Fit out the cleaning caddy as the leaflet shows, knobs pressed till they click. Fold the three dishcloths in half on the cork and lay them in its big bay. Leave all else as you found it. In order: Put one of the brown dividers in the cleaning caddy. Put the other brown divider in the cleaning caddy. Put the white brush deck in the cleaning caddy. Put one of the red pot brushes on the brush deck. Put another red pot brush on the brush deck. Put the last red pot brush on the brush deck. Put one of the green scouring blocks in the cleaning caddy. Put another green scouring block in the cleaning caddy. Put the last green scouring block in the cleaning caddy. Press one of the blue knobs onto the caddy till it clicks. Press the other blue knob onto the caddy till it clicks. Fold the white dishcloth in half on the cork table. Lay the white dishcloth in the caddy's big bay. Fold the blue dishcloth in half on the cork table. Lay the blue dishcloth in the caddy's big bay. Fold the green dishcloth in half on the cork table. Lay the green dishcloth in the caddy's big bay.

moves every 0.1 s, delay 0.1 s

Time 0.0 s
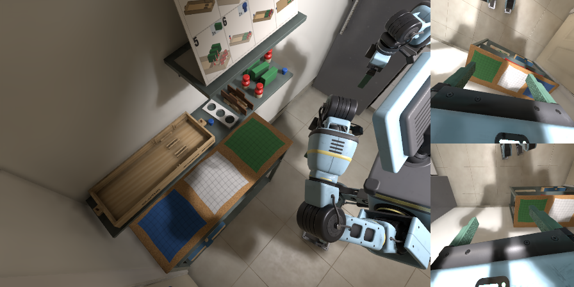C563 R636685412501600500446500416110e706656434 L580698348500600500446500416110e564672278

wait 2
L498502501
L496506503500500501500
L494510504501501501500
L492514505501502502500e493512502
L489518507502501502500e490517504
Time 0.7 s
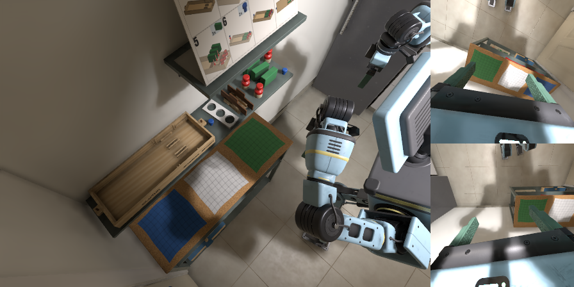C563 R636685412501600500446500416110e706656434 L577702349498600501445499417110e563675279

L488522509502501502500e490519504
L487524510503502503500e490520503
L486528511503503504500e489524504
L485531511504503504500e488528502
L484534512504503504500e488532503
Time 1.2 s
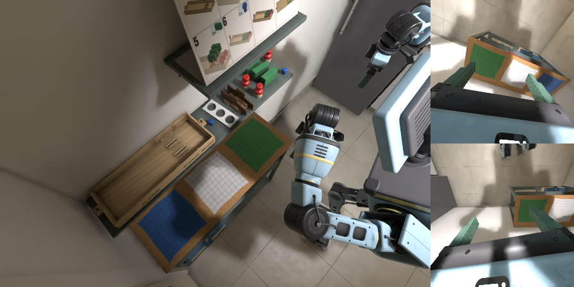C563 R636685412500600500446500416110e706656434 L570716355492600506441500419110e557687281

L484535513505503505500e489533502
L485537513506503505500e490536501
L486539512506504505500e491538499
Re500501501 L487540512506504506500e493540499
L488539512507504506500e495540498
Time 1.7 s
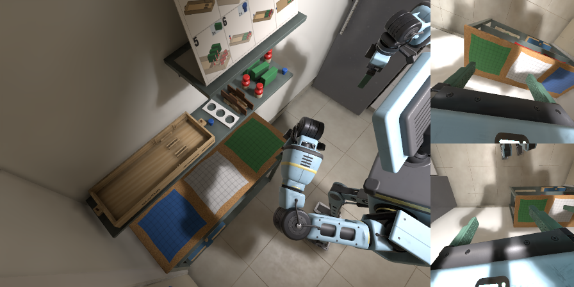C563 R636685412500600500446500416110e706656434 L562736361484597517436502423110e552707281

L489539511508503506500e497542496
L490538509509503506500e499545493
L493537508509503507500e501546492
L494535507509503507500e504545491
L495533505509502507500e506542488
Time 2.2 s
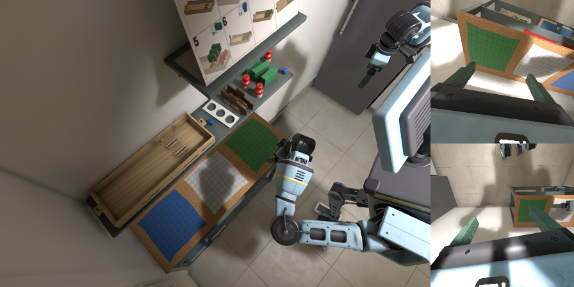C563 R636685412501600500446500416110e706656434 L557757366474591533430506428110e552731278

L496530503509502507500e509541487
L498528501508502508500e511541487
L499525499508501508500e513539486
L499522497508500508500e514536484
L499518495508500508500e516533484
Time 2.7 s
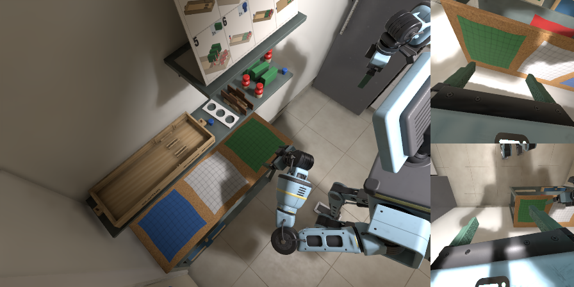C563 R636685412501600500446500416110e706656434 L556771366463580547428507431110e558752270

L500516494507500508500e517531484
L501514493506499508500e517528484
L501512492506499507500e517525484
L501509491505499507500e517522484
L501507490504499507500e516519485
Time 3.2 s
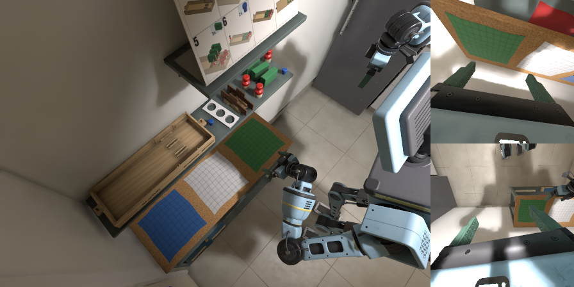C563 R636685412501600500446500416110e706656434 L557778362452569555427505431110e567767261

L501505491504499507500e515516486
L501505491504499506500e515514487
L501503492503499505500e513511489
L501502493502499504500e511509491
L501502494502499504500e509507493
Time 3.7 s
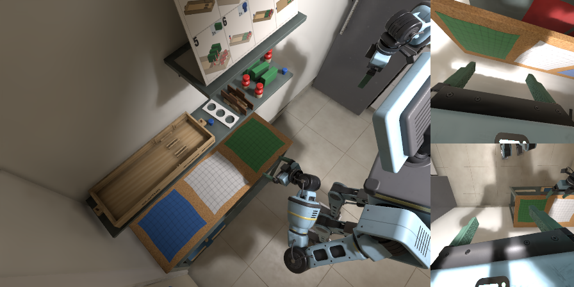C563 R636685412500600500446500416110e706656434 L557780358445560558428501430110e574773255

L501501495501499503500e507505494
L501500496e504503497
L500500498
hold
hold
hold
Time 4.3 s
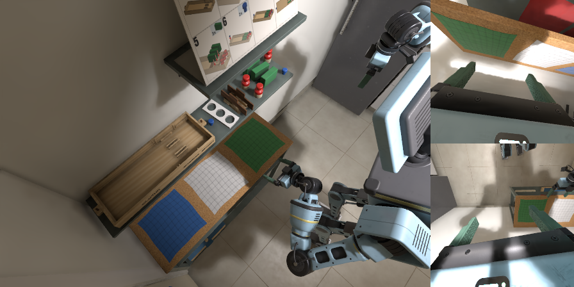C563 R636685412501600500446500416110e706656434 L558781356443558558429500430110e576775253

hold
R500500501500502500500 L500500500501500501500
R500501503501505501500
R500501504501507502500 L500500500500500500500
R500501506501510502500
R499502508502513502500
R499503510502515503500
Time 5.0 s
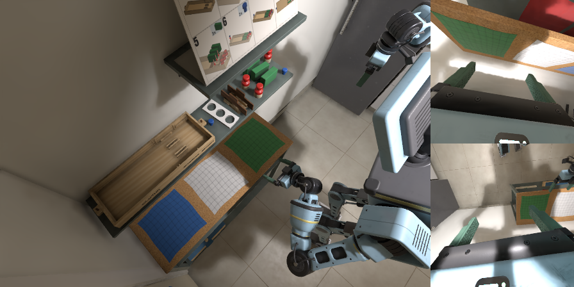C563 R636686414498600502435500424110e708656434 L558781356442557558429500430110e576775253

R500502511502518504500
R501502513502520504500
R501503514502522505500
R500503515502524506500
R501503517502527507500e511503501
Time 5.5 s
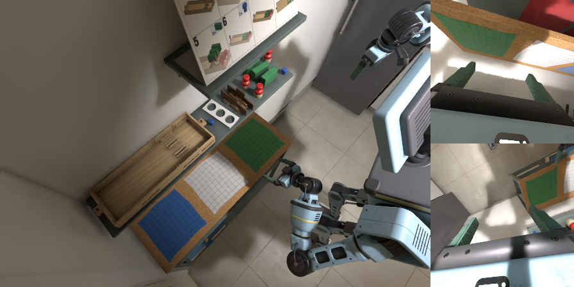C563 R636687421492599507412496452110e713656433 L558781356442557558429500430110e576775253

R501503518502528507500
R502504519501529508500
R502504520501530509500
R503503521500531510500
R504504521500532511500
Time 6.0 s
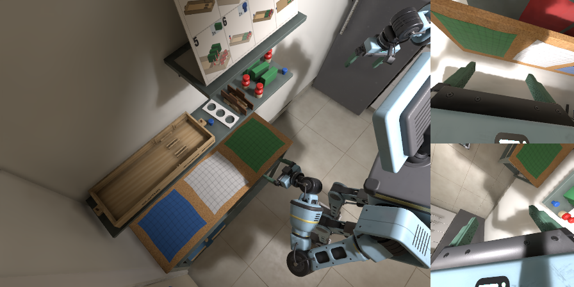C563 R637689431484597516402483504110e720658433 L558781356442557558429500430110e576775253

R504504522499533512500
R504504522498533512500e514507502
R505504522498532513500
R505505521497532513500
R505505520497532514500
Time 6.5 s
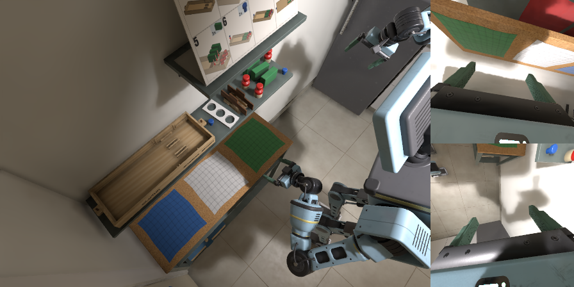C563 R639691443475593526428464559110e728661433 L558781356443557558429500430110e576775253

R505505520496531514500
R505505519496530515500
R505505519495529515500
R505505517495527515500
R505506516494526515500
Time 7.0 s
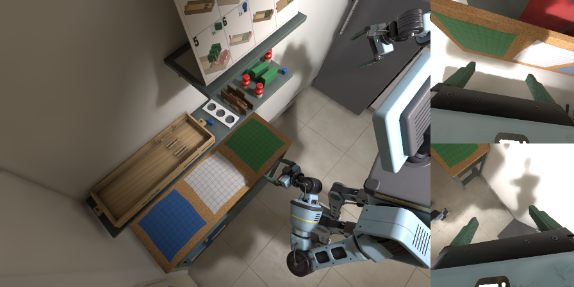C563 R642694454468588535483458589110e735665434 L558781356442557558429500430110e576775253

R504505515494525515500
R504505514494524514500
R503505512494522514500
R503505511494520514500
R503506510494518513500
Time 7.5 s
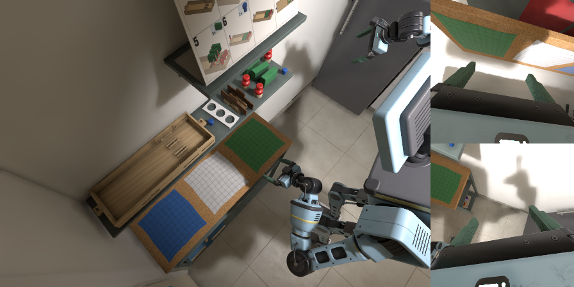C563 R644697461461583541533471590110e741670434 L558781356442557558429500430110e576775253

R502505509494516511500
R501504508495515510500e506503498
R501504506495513510500e506503498
R501504505496511509500
R501503505496509507500
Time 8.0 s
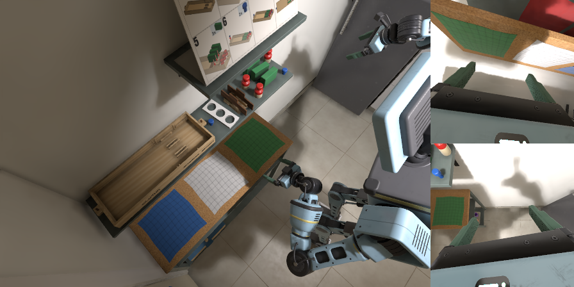C563 R645700466457578544561490578110e744673434 L558780356442557558429500430110e576775253

R501503504497508506500
R501502502497506505500
R500502501498504503500
R500501501499503502500
hold
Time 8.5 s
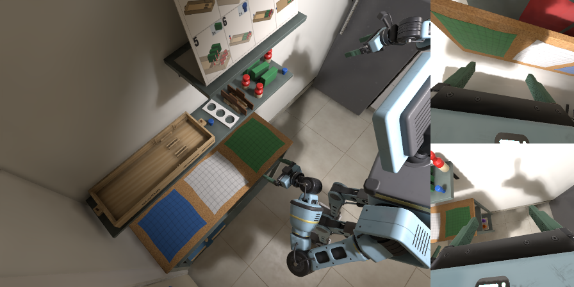C563 R645701467455577545571500571110e745674435 L558781356442557558429500430110e576775253

hold
hold
R501500501
R503501502
R505501503499501501500
R507502504498503502500
